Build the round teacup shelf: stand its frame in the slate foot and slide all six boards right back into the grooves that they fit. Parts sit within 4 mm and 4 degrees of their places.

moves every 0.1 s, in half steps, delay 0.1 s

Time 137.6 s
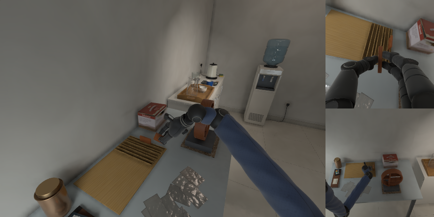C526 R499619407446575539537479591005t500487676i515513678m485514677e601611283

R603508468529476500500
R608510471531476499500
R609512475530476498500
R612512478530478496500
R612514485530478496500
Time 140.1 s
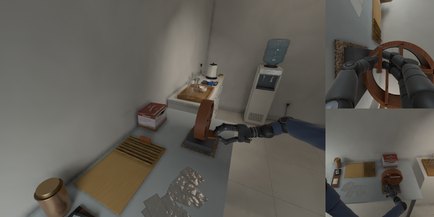C526 R580631427404522516480403513005t500487676i515513678m485514677e682584307

hold
hold
R498498499
hold
R495498497
hold
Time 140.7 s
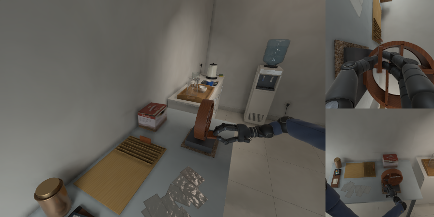C526 R579631427404522516480403513005t500487676i515513678m485514677e682584307

R496498499
R498498499
hold
R498498499
R490500503499498498500
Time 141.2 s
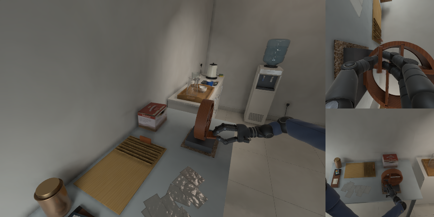C526 R579631427404522516480403513005t500487676i515513678m485514677e682584307

R483500507499498496500
R481500507
R487498504499500498500
R492494502
R496492501
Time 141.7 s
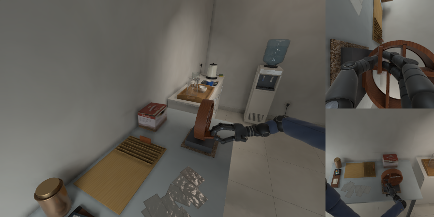C526 R576632429404524515478403514005t500487676i515513678m485514677e681584310

R496492499
R496492499t500515494i500487495m500487495
R498500499507500509500
R499508498512500521500
R496516499515500529500
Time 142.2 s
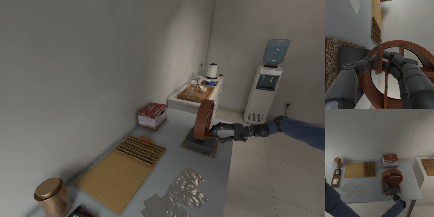C526 R575631429403519515482402511005t500487676i515514678m485514678e680584310

R494518500514500527500
R492514500512500521500
R492508500509502516500
R494504500505500509500
hold
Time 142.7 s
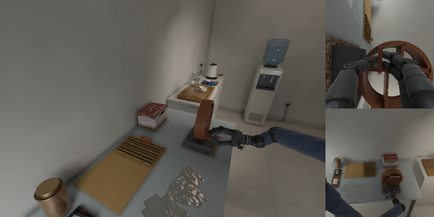C526 R574635430401497517503400501005t500487676i515514678m485514678e673586313

hold
hold
R489498505
R478498510
R476496511
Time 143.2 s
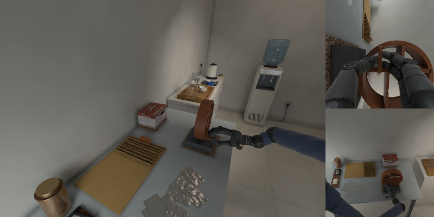C526 R572635431401496516504400500005t500487676i515514678m485514678e672586315

R483498505
R492498500
hold
hold
Rt500508497i500493497m500493497
Rt500501500i500499500m500499500
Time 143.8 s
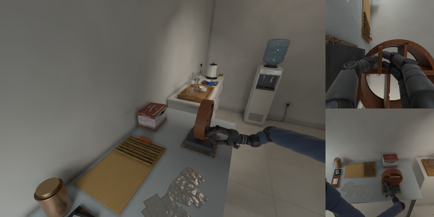C526 R570635432401497516504400500005t500487676i515514678m485514678e670586317

Rt500499500i500502500m500501500
Rt500497500i500503500m500503500
Rt500496499i500504499m500503499
Rt500494500i500504500m500504500
Rm500504500
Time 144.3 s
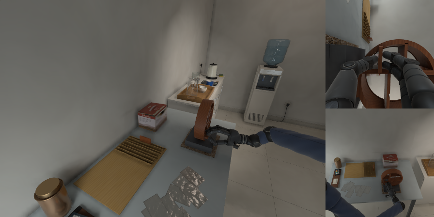C526 R570635432401497516503400500011t500484677i515517678m485517678e670586317

Rm500501500
R509498493t500497500e496500507
R527498484
R537496477t500499500
R539496476
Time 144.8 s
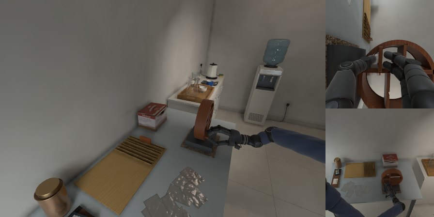C526 R572635431401497516503400500019t500478677i515520678m485520678e671587315

R526494482502500506500t500501500
R510492491503500512500
R501490496503500518500
R497488497504500520500
R497486497504500522500
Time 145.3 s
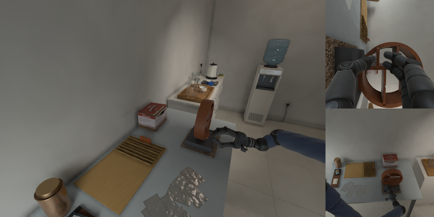C526 R578634427402489516511401499018t500479676i515520678m485519678e673586314

R495484497504500522500
R495486495504500520500
R496488495502500516500
R492492500503500510500
R481494507
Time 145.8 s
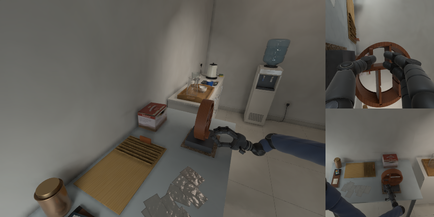C526 R578630427406471516529404496018t500479676i515520678m485519678e669586319

R472496510501500502500
R470498513
R472498512
R477496509
R485496504
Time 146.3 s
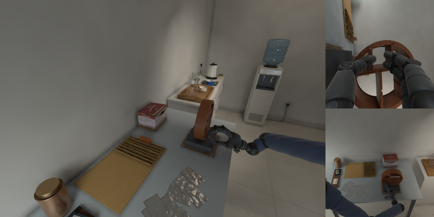C526 R573630430406469516531405495018t500479676i515520678m485519678e664586324

hold
Rt500498501
hold
Rt500497501
R495496497
hold
R507496490t500495501m500501500
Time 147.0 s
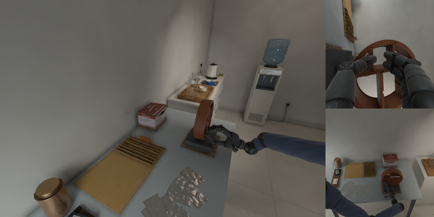C526 R570630431406469516530405495016t500481676i515520678m485519678e663586324

R531494477498500501500t500495502
R545490460490502503500t500497501
R543486446481506506500t500501500
R535482440477508507500
R522472440474506505500e504542376
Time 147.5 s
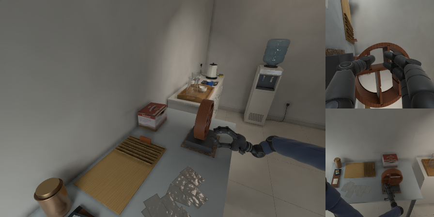C526 R578629424407469520532405502021t500476677i515520678m485520678e668591310

R513464442473506501500e515528377
R501454444472504498500e520516382
R480438445469502492500e512514388
R457426450468500488500
R436424464470496482500
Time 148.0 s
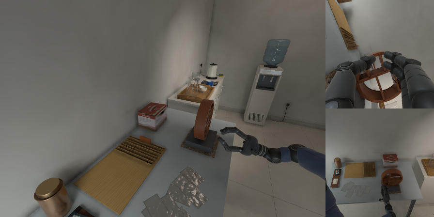C526 R580618409407479531530408526020t500478677i515520678m485520678e671599275

R417428480471492479500
R406438498473492479500
R399450510473492479500
R397462517473494479500e472502577
R395470524475496478500e463502590
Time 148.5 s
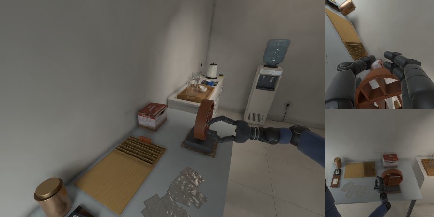C526 R560603405404502529513414549020t500478677i515520678m485520678e668601274

R394480530476498480500e457498598
R395488534474502481500e453494603
R396498538471504479500e446492601
R399506539471508479500
R404512542471512479500
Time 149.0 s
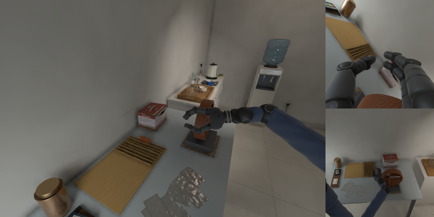C526 R529599414407529523496430572020t500478677i515520678m485520678e655600298

R408518541471514479500
R413522539471516479500
R419526538473518479500
R427528535475520478500
R432528532476522480500e419482559
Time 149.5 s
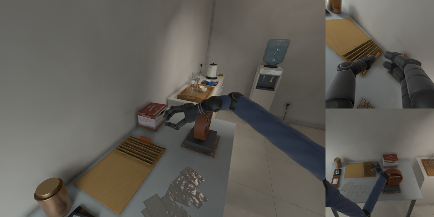C526 R504606426418552524496453588020t500478677i515520678m485520678e636596321

R438530530476524480500
R441530527476524480500
R447528526477524479500
R452530522478524481500
R454528521478524481500
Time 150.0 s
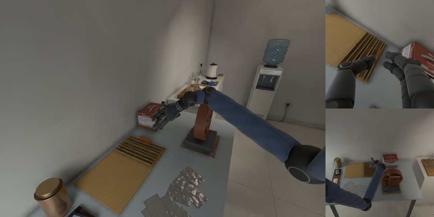C526 R489615435432569525508473596020t500478677i515520678m485520678e615591335

R457528518477526479500
R459526518479526479500
R463528515482526480500
R465526514482526480500
R468528513482526480500
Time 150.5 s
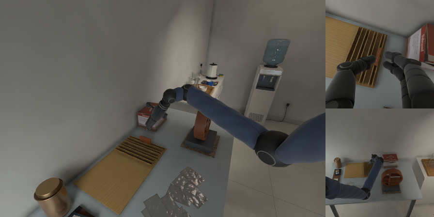C526 R477625441451584523528490596020t500478677i515520678m485520678e593583344

R472536510482522482500
R479544506487518485500
R490542503
R499532498
R505514496
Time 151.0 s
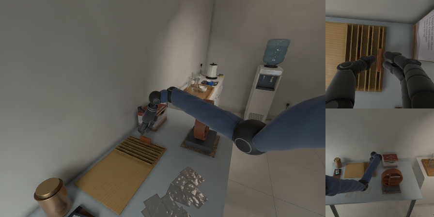C526 R470637445469594517546499589020t500478677i515520678m485520678e576576348

R503500497501500502500
hold
hold
hold
hold
hold
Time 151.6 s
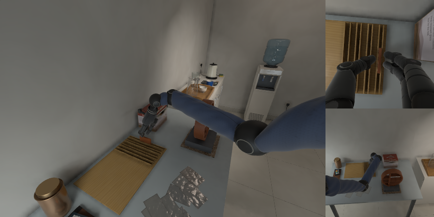C526 R470640445469594517546499589020t500478677i515520678m485520678e577576348

hold
R503494497
R505492496
hold
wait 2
R501510498500502500500
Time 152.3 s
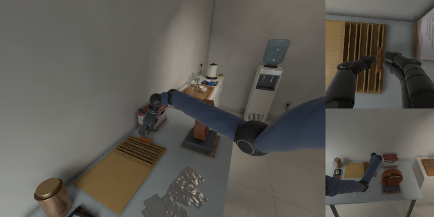C526 R470640445469594517546499589020t500478677i515520678m485520678e578577348

R501524498
R501530498
R501526498
R503524497
R503520497
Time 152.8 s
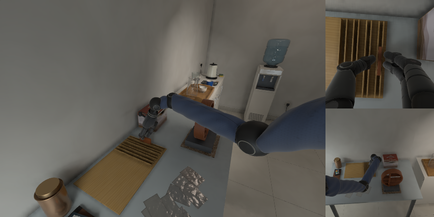C526 R470646445469594517546499589020t500478677i515520678m485520678e578577348

R503510495
hold
hold
Rt500505500i500496500m500497501
R501496498t500506500i500495500m500496501
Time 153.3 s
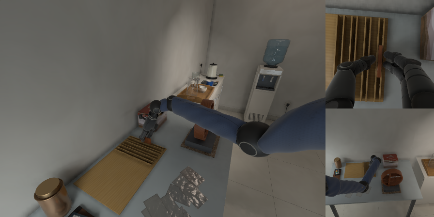C526 R470649445469594517546499589020t500478677i515520678m485520678e579577348

Rt500506500i500495500m500495500
Rt500506500i500495500m500494500
Rt500506500i500495500m500494500
Rt500501500i500499500m500494500
Rt500505497i500496498m500497498
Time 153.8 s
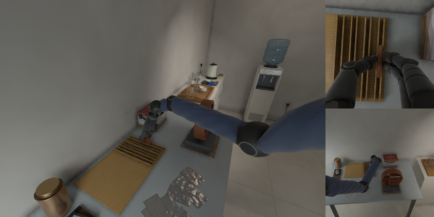C526 R470649445469594517546499589007t500485678i515514679m485515679e579577348

Rt500511495i500492496m500492496
Rt500518491i500487494m500489494
Rt500518491i500486494m500487494
Rt500518492
hold
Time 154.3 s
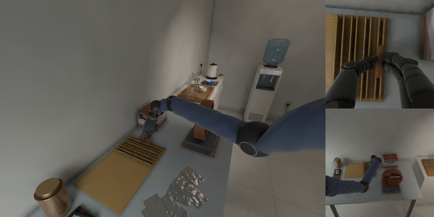C526 R470650445469594517546499589005t500486676i515513678m485513678e579577348

R501490498
R501468498
R501440498
R501418498e482486509
R503410495502498501500e482486509
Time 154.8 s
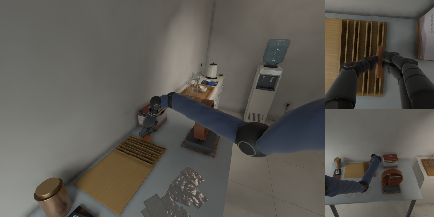C526 R470641445469593518547499588004t500487676i515513678m485513678e579577347

R512420490509492508500
R520436484516484514500
R528452482521480517500
R532458480523480521500
R535464477523480523500
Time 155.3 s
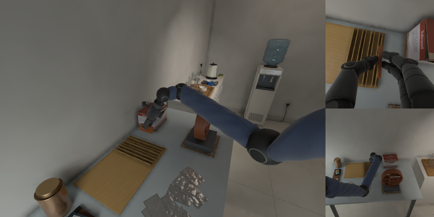C526 R474625442459588525538492592004t500487676i515513678m485513678e588582344

R540466472526482524500
R546466466526484526500
R555464461527488528500
R564466455525492530500
R572468448526494532500
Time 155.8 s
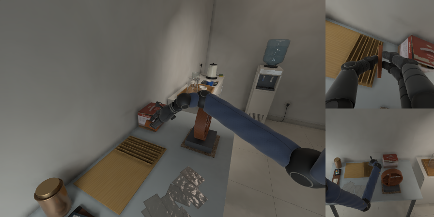C526 R486614434436568537527476593004t500487676i515513678m485513678e616593332

R583470443522498533500
R593472440520504534500
R597476441516508533500
R598482443511508532500
R599486447507508531500
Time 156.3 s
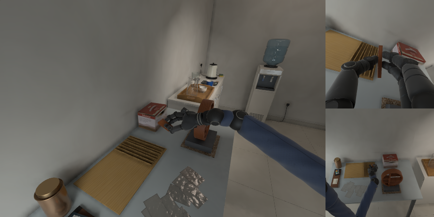C526 R506607420423543546535469588004t500487676i515513678m485513678e642604299

R602490450502510530500
R606492455500508529500
R607494459500508529500
R610494464499508527500
R610496471497506526500e553484424
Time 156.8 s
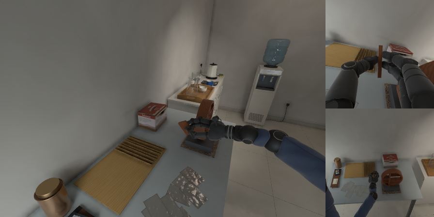C526 R533604408418521553549479585004t500487676i515513678m485513678e657605267

R610500479496504524500e587464456
R608502486498504521500e619444480
R611502495498504521500e628432497
R613504503500502521500e594446494
R611506516501502518500
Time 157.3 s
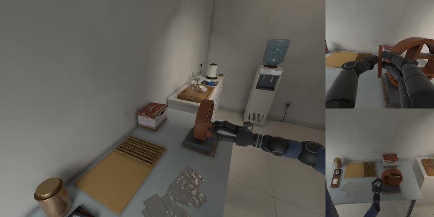C526 R566604403417505556556494583004t500487676i515513678m485513678e682594255

R604510530503502518500
R593512548507504519500
R581516564511508518500
R565520581513512517500
R547522591513514517500
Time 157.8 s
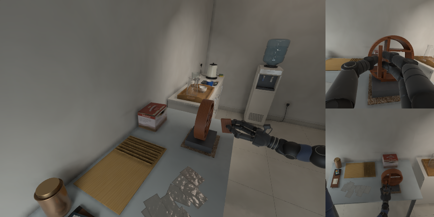C526 R592607416420488559560498580004t500487676i515513678m485513678e689590257

R522526598513518517500
R502526601514522519500
R486524596512522519500
R474522582509518516500
R465512558503512510500
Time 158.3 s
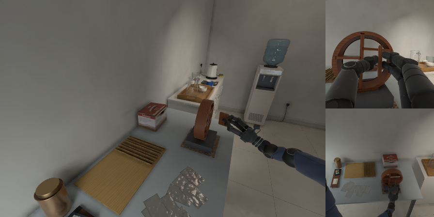C526 R596614443434467568571501570004t500487676i515513678m485514678e670600274

R464500533
R474496512500504500500
R490496503
R498498499
hold
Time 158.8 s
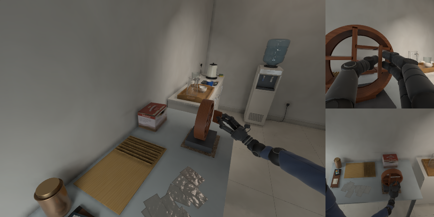C526 R590615450438465570574502567004t500487676i515513678m485514678e660603281

hold
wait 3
R498498499
hold
hold
hold
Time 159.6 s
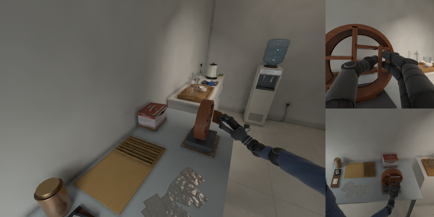C526 R590615450438465570574502567004t500487676i515513678m485514678e659603281

R490498501
R480498504501500502500t500516493m500486494
R480496504
R486498502
R493498498
R495496495
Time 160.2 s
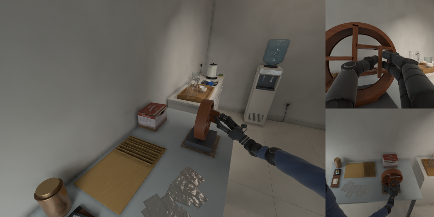C526 R587615451438464570574502567004t500487676i515513678m485513678e657604282

R496496493
R496496495502498499500
R501498502502486499500
R505498511500474500500
R508498514500468500500
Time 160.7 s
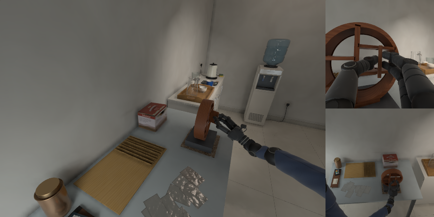C526 R585615450435464567572502570004t500487676i515513678m485513678e659603285

R507496517500468500500
R502494514500474500500
R499494511499482498500
R497496505499490498500
hold
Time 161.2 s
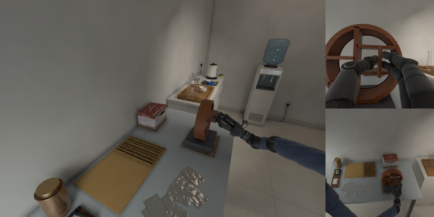C526 R586616454421464550553502585004t500487676i515513678m485513678e669593304

hold
R483496507
R469496515
R463496517
R466498514
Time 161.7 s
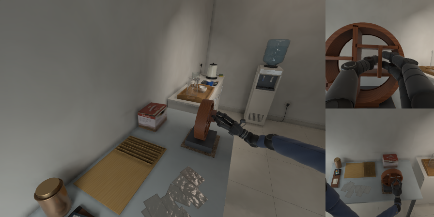C526 R583615456420464548551502586004t500487676i515513678m485513678e668592308

R474496510
R483494507
R492496502
hold
hold
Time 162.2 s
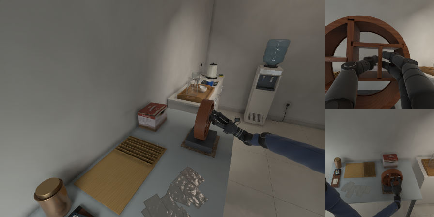C526 R577615459420464549551502586004t500487676i515513678m485513678e664592311

hold
Rt500508497i500493498m500493498
Rt500499500i500499500m500499500
Rt500498500i500501500m500501500
Rt500498500i500503500m500503500
Rt500497499i500504499m500504499
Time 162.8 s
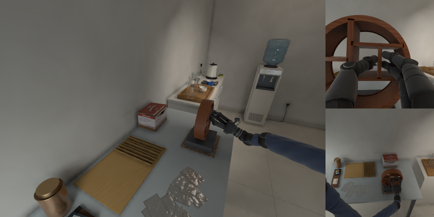C526 R577615459420464549551502586008t500484677i515514678m485515678e664592311

Rt500492500i500508500m500508500
Rt500485500i500515500m500515500
Ri500513500m500512500
Rm500508500
Ri500503500
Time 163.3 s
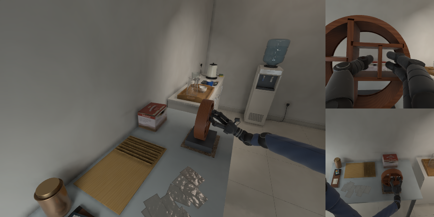C526 R577615459420464549551502586036t500470677i515529678m485528678e664592311

hold
Rm500501500
R510496491
R530496481
R550496471499500498500
R564490463498500494500
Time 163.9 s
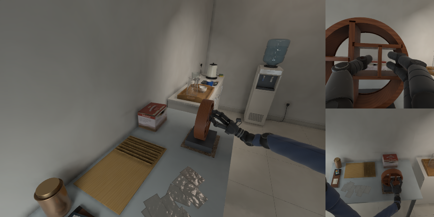C526 R579615458420464549552502586040t500468677i515530678m485530678e666592309

R571484459495500489500e569478459
R573474458491498484500
R570470461490498480500
R565470465490500480500
R552474471491500482500
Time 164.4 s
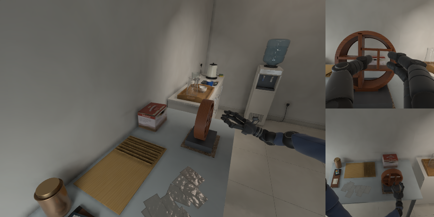C526 R599611447417477550552501586040t500468677i515530678m485531678e685586295

R540480478492500488500
R523486487496498493500
R508494491499498496500
hold
hold
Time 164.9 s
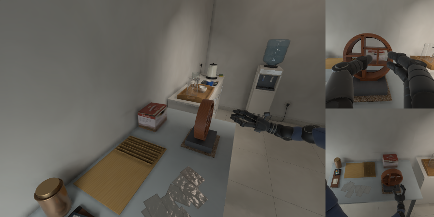C526 R608607442415489551551501586040t500468677i515530678m485531678e696580288

hold
hold
R498498499
hold
R496498499
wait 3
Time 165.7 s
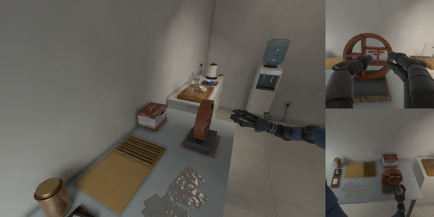C526 R608608443415489551551501586040t500468677i515530678m485531678e696580288

hold
hold
hold
hold
hold
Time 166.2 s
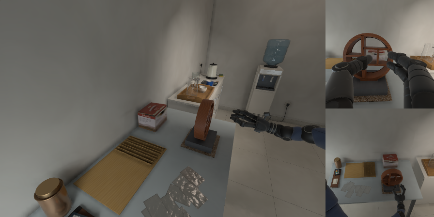C526 R608608443415489551551501586040t500468677i515530678m485531678e696580288

hold
